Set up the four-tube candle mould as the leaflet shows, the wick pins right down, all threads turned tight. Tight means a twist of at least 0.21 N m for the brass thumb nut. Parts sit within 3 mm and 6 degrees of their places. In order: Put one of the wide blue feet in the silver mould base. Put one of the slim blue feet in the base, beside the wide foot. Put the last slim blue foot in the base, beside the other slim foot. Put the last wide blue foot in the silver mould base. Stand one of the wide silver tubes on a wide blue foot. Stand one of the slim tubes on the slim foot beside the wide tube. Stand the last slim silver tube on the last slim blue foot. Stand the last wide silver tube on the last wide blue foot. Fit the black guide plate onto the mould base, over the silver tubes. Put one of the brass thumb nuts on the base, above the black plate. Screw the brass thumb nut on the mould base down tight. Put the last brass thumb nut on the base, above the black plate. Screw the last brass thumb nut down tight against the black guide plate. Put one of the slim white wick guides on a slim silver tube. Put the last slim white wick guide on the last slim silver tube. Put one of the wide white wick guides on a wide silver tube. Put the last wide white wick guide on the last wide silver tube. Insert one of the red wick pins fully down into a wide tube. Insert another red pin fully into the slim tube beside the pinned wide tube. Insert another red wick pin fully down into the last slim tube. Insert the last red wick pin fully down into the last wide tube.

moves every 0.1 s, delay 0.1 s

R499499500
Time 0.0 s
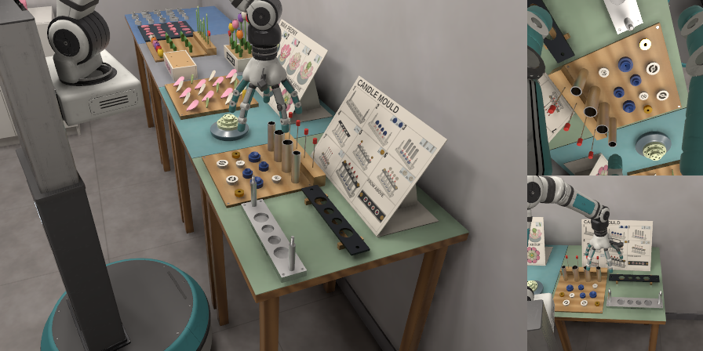C534 R502632514500600500446500584158t500410647i585472647m553573647r447573647l415472647e422508530

Ri502499499l498499499
Ri510497495l490497495
Ri519494489l481494489
Ri518494489l482494489
Ri516495489l484495489
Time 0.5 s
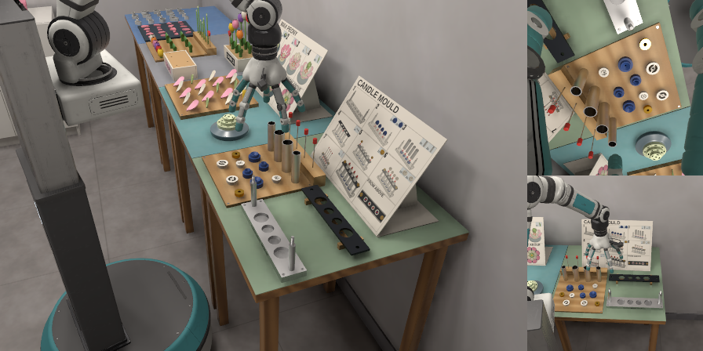C534 R502632514500600500446500584158t500410647i597468641m553573647r447573647l403468641e422508530

Ri512496490l488496490
hold
Ri505499496l495499496
hold
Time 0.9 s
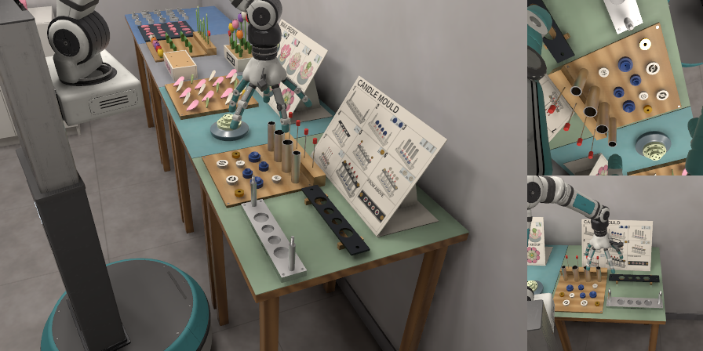C534 R502632514500600500446500584158t500410647i611464630m553573647r447573647l389464630e422508530

R499499500t500504500i501500500m498497500r502497500l499500500
R499498501t500507500m496494500r504494500
R498498502t500510500m494492500r506492500
R498500502t500511500m494491500r506491500
R498503503t500509500m494491500r506491500
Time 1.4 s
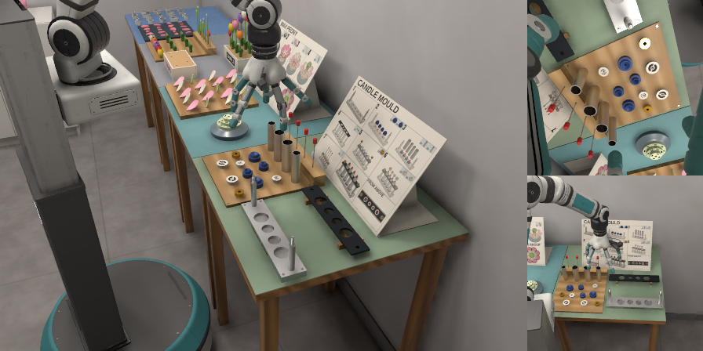C534 R502631514500600500446500584146t500419647i613464629m548566647r452566647l387464629e422508530

R498505503t500507500m494491500r506491500
R498506503t500505500m493491500r507491500
R498507504t500505500m493491500r507491500
R497509504t500506500m493491500r507491500
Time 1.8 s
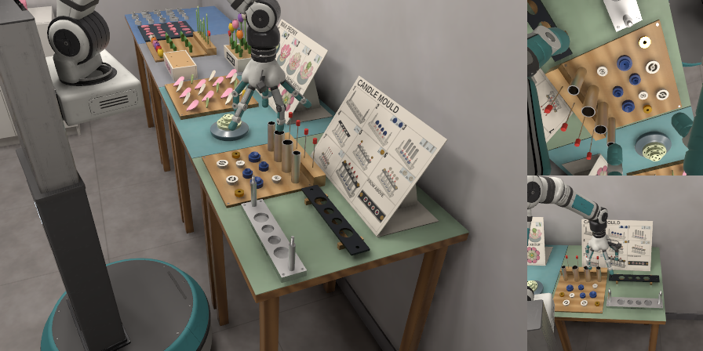C534 R501634516500600500446500584123t500428647i613464629m540555647r460555647l387464629e422508531

R497510504t500507500m493491500r507491500
R497510505t500508500m493491500r507491500
R497511505t500508500m493491500r507491500
R497512505t500509500m493490500r507490500
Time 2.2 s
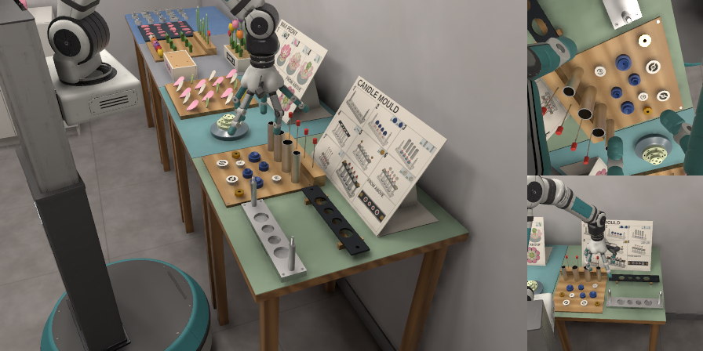C534 R500638518500600500446500584100t500437647i613464629m532545647r468545647l387464629e424509531

R498513504t500509500m493490497r507490497
R497514505500501500500t500509500m493490493r507490493
R497515505500502500500t500509500m493490489r507490489
R497514505500503500500t500510499m494491488r506491488
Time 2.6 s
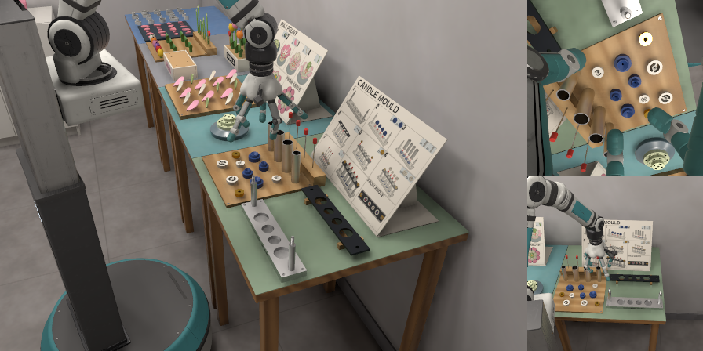C534 R499645520500600500447500585073t500447647i613464629m524532643r476532643l387464629e427511531

R497514505500504499500t500511496m494492492r506492492
R497514505500505499500t500511492m495493496r505493496
R497514504500505500500t500511489m498497499r502497499
R497515504500505500500t500511489m497497499r503497499
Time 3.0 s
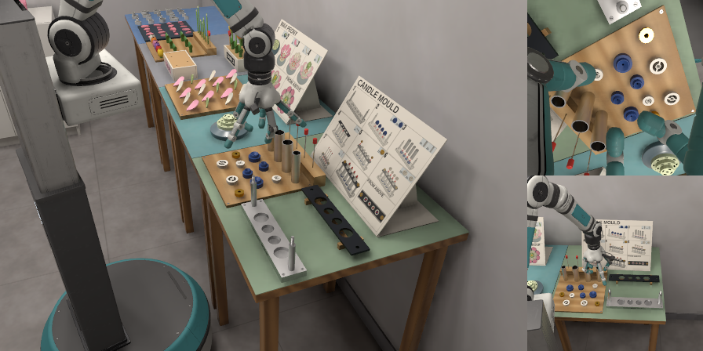C534 R499651522500600500452500588048t500461642i613464629m517523633r483523633l387464629e431513531

R498515504500504500500t500511493
R497515504500504500500t500507498m499499499r501499499
R497514504500505500500t500502501i498500501m497495497r503495497l502500501
R497514504500505500500t500494501i500499500m500499500r500499500l500499500
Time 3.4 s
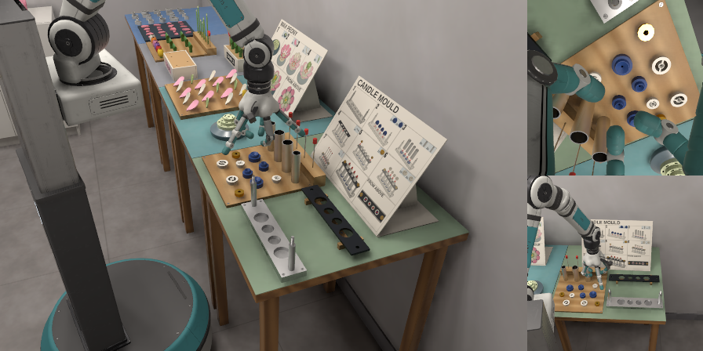C534 R498658524500600500458500591037t500472633i613464629m515521632r485521632l387464629e435515532

R498515504500505499500t500498499i501500499l499500499
R498515504500505499500t500503499
R497515503500505500500t500509496i499501501m498497499r502497499l501501501
R497514503501504500500t500515492i495501504m494492494r506492494l505501504
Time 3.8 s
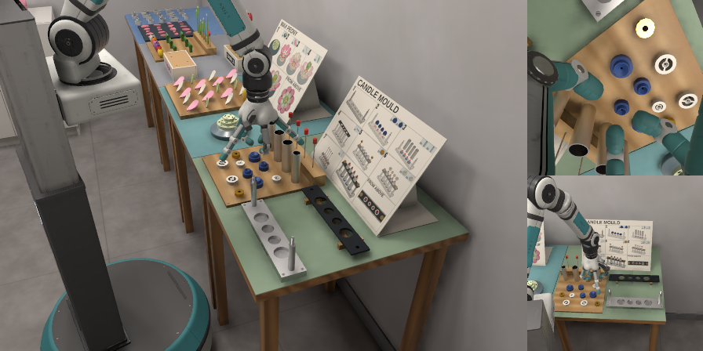C534 R497665526500600500465500594036t500472633i613464629m515520632r485520632l387464629e439518532

R498514503501504500500t500501499i500499500m500500501r500500501l500499500
R498514503500505500500t500497502i501499499m502503502r498503502l499499499
R498515503500505500500
R497515503500504499500t500498502i501500499l499500499
